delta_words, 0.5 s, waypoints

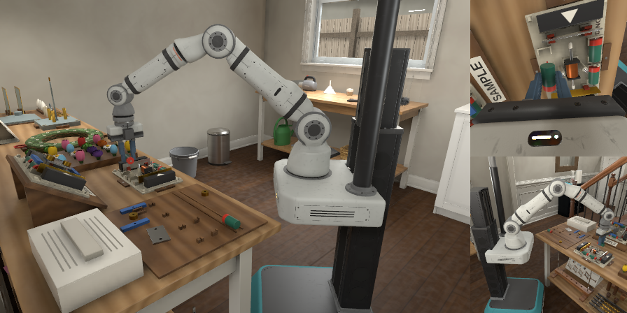R -379 379 1063, 1 100 0, 81 -1 58, 24. Base. Camera 459, 0 33 94, 100 0 0

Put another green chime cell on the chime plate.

R left 11 down 39 away 9 ccw 6 close 24 B500500500
